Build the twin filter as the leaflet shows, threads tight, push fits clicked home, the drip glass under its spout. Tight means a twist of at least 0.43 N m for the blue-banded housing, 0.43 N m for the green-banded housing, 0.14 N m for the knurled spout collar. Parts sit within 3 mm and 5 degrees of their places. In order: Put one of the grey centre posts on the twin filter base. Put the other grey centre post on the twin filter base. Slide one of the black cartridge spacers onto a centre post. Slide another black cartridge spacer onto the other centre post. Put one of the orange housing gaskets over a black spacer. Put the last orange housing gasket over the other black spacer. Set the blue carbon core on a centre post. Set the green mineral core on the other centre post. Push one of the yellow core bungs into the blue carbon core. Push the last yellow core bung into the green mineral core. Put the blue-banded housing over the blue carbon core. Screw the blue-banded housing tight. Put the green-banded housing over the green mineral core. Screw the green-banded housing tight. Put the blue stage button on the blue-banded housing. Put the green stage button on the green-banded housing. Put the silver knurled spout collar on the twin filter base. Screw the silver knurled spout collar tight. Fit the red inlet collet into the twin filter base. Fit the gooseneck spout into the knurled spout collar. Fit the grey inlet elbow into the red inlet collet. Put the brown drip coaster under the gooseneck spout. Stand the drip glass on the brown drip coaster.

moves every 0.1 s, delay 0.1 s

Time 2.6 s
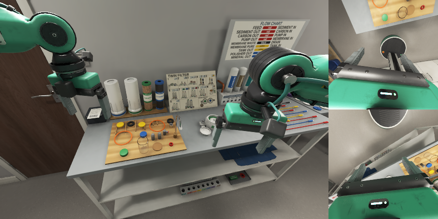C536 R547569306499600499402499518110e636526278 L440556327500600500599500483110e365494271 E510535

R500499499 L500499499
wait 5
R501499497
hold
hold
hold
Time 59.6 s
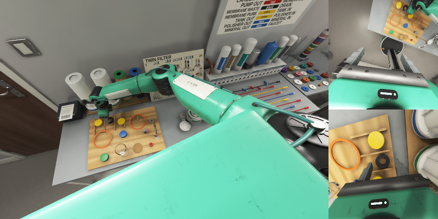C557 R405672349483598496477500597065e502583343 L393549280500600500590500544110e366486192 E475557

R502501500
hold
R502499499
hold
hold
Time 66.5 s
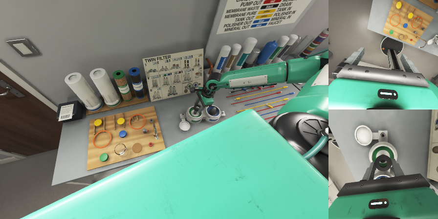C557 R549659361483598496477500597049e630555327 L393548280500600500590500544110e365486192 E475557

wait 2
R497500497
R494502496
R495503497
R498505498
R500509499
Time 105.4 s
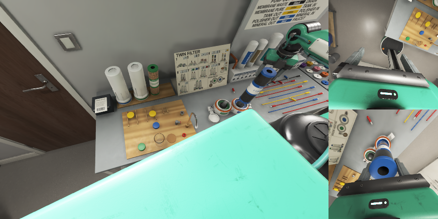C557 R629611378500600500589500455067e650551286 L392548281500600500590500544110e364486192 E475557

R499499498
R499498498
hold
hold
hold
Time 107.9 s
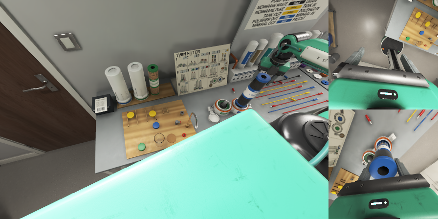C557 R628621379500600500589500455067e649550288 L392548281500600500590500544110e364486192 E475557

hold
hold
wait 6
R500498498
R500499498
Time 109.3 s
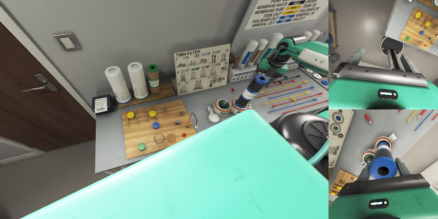C557 R628623379500600500589500455081e649550289 L392548281500600500590500544110e364486192 E475557

hold
R500498498
R500492498
R500483498e500503497
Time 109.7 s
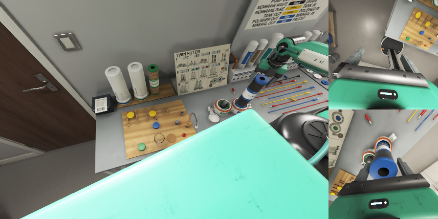C557 R628623379500600500589500455081e649550289 L392548281500600500590500544110e364486192 E475557

R499471498500499500500e501503496
R496462499500497500500e500504499
R484464502500492500500
R469472506500488500500
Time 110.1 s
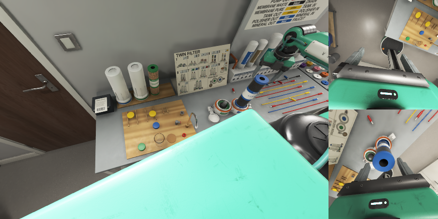C557 R627611379500600500591500458081e650551287 L392548281500600500590500544110e364486192 E475557

R452482510500484500500
R440489513500480500500
R435495514500477500500
R435498513500477500504
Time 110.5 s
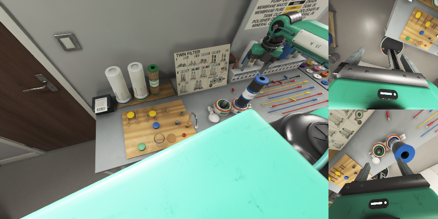C557 R606604384500600500598500482081e647551296 L392548281500600500590500544110e364486192 E475557

R435501513500476500500
R435502513500475500500
R435503513500474501500
R435503514500474501500
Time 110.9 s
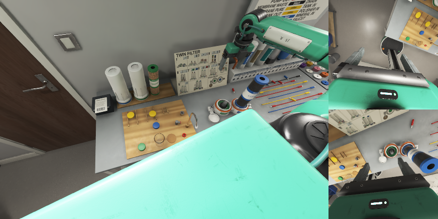C557 R579605390500600500598500518085e639550314 L392548280500600500590500544110e364486192 E475557

R435505514500474500500e466497545 Le500500502
R435505513500474500500e462496545
R435504514500474500500e459497543
R436505513500474501500
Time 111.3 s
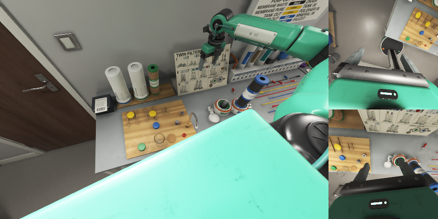C557 R552608396500600499584500554085e626549332 L393548280500600500590500544110e364486192 E475557

R436505513500474501500
R436505513500475500500
R436505513501476500500
R436505514501476501500
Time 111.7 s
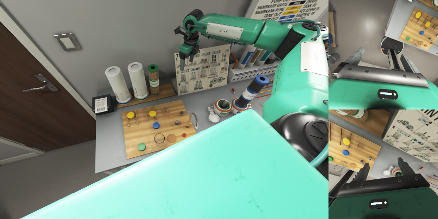C557 R525611401500600499559501581085e606549349 L393549280500600500590500544110e364487191 E475557

R436504514500477501500e441500527
R436503513500478500500
R439502513501480500500
R443503512501482500500
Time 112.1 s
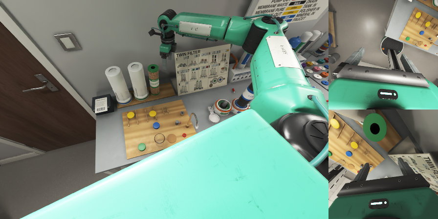C557 R498613407500600499529501596085e582550360 L393548280500600500590500544110e365486191 E475557

R455503509500487501500
R468503506500492501500
R482504504501496501500
R491505502
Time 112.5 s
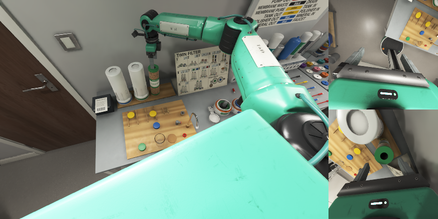C557 R480614411500600499512501599085e563551363 L393549280500600500590500544110e365487191 E475557

R498506501
R500505500
hold
hold
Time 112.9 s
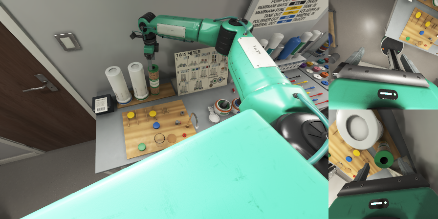C557 R478617412500600500511500599085e559553364 L393548280500600500590500544110e365487191 E475557

hold
hold
R501499499
R502500499
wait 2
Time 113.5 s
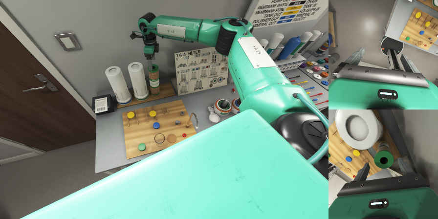C557 R478617412500600500511500599085e559553364 L393548280500600500590500544110e365487191 E475557

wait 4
R502499499
hold
R501501499
R501506499
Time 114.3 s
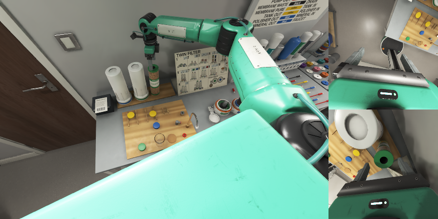C557 R479617412500600500511500599085e560553364 L393548280500600500590500544110e365487191 E475557

R502513499
R504521500
R504525500
R503524500
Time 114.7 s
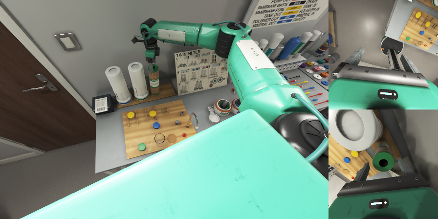C557 R479622412500600500511500599085e560556364 L393548280500600500590500544110e365487191 E475557

R502519500
R501515499
R501509498
R501503499
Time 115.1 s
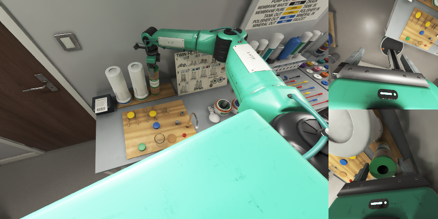C557 R479632412500600500511500599085e559560363 L393548280500600500590500544110e365487191 E475557

R501500499500500500460
R501499499500500500460
R501499499500500500460
R501499499500500500490
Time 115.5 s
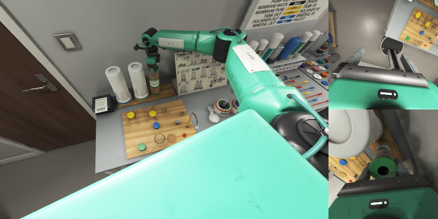C557 R479633412500600500511500599067e559560363 L393548280500600500590500544110e365487191 E475557

R501496499500500500490
R501489499500500500490
R506479498
R518470494
R534465488
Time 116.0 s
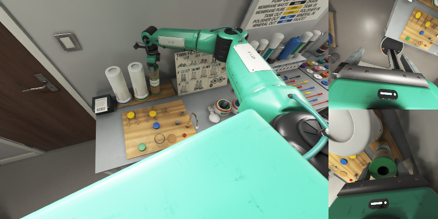C557 R480630411500600499511501599068e560559363 L393549280500600500590500544110e365487191 E475557

R549469483
R559476481
R564484479e559490483
R564487479e558490479
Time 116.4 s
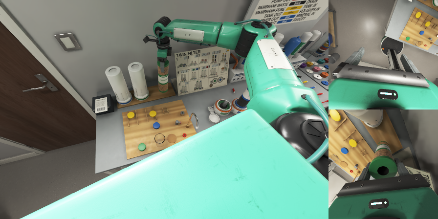C557 R498618406500600500511500599068e581553360 L393548280500600500590500544110e365487191 E475557

R564490478
R563492477
R563493477
R564494477
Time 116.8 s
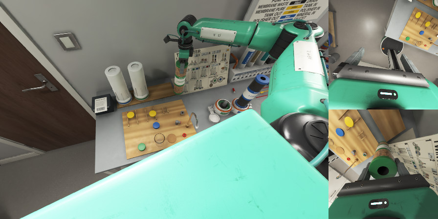C557 R525614397500600500511500599068e605550349 L393548280500600500590500544110e365486191 E475557

R564495478 L500500498
R564495478
R564494478
R564493479
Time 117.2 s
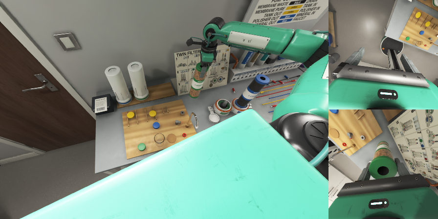C557 R551613389500600500511500599068e626550332 L393548280500600500590500544110e364486191 E475557

R563491480
R562490481
R559489482
R552490484
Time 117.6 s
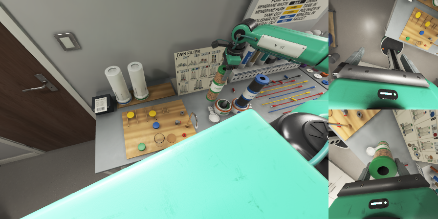C557 R578611382500600500511500599068e641550311 L392548280500600500590500544110e364486191 E475557

R540491488
R527493492
R517495495
R510498496
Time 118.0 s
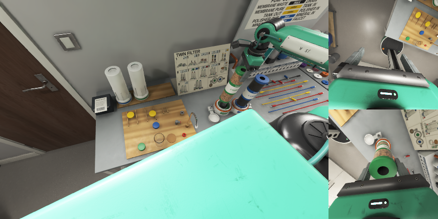C557 R596608377500600500511500599068e646550298 L392548281500600500590500544110e364486192 E475557

R504501497
R501503498
R500502498
R499500498
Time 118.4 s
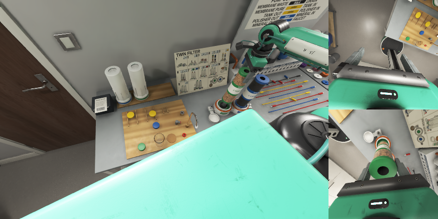C557 R599609377500600500511500599068e647549295 L392548280500600500590500544110e364486192 E475557

hold
hold
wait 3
R498496498
hold
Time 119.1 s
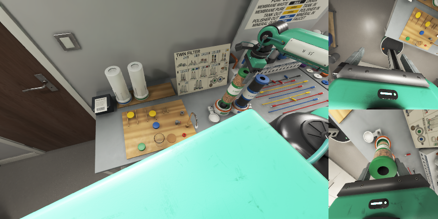C557 R599610377500600500511500599068e647549296 L392548280500600500590500544110e364486192 E475557

hold
hold
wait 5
R498499498500500499500
R497501497
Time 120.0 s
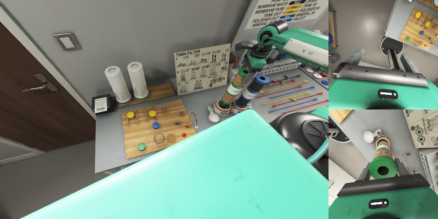C557 R599610376500600500511500599068e647549296 L392548280500600500590500544110e364486192 E475557

R497502497500500499500
R498503498
R499509498
R499514498
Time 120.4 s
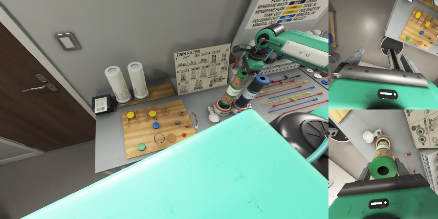C557 R598613376501600500511500599068e647549296 L392548280500600500590500544110e364486192 E475557

R500517498
R500516499
R499509498
hold
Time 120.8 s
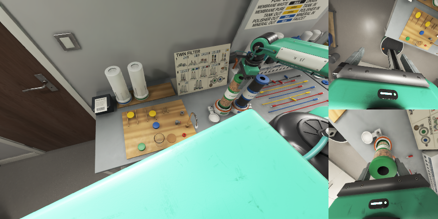C557 R598621376501600500511500599068e647549297 L392548280500600500590500544110e364486192 E475557

hold
hold
hold
R500497499
hold
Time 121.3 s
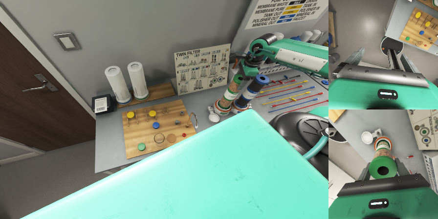C557 R598621376501600500511500599068e647549298 L392548280500600500590500544110e364486192 E475557

hold
hold
R499498498
R499499498
R499501498
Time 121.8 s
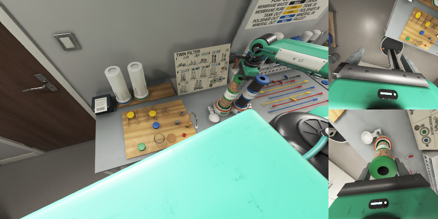C557 R598621376501600500511500599068e647549298 L392548280500600500590500544110e364486192 E475557

R500503498500500500513
hold
hold
hold
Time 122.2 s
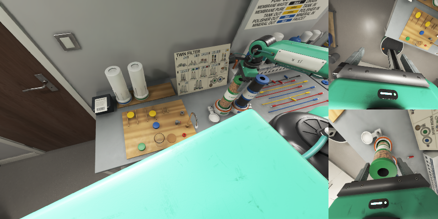C557 R598623376501600500511500599081e647549298 L392548281500600500590500544110e364486192 E475557

R499498499
R499492499
R500484499
R500475498e501504497 Le499500501
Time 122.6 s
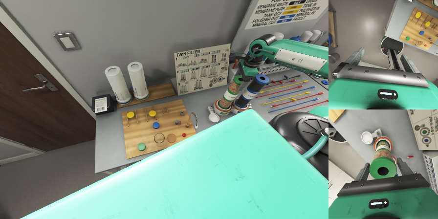C557 R598621376501600500511500599081e647549298 L392548281500600500590500544110e364486192 E475557

R498471498
R491480499
R481496500
R466510501
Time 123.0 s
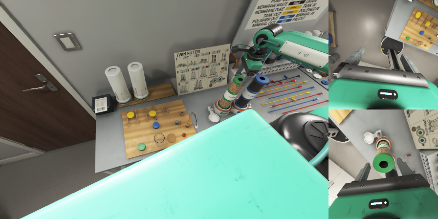C557 R596612377501600500511500599081e647550298 L392548281500600500590500544110e364487192 E475557

R453518502500499500500
R443522500500497500500
R440523498500496500483
R439524495500495500500
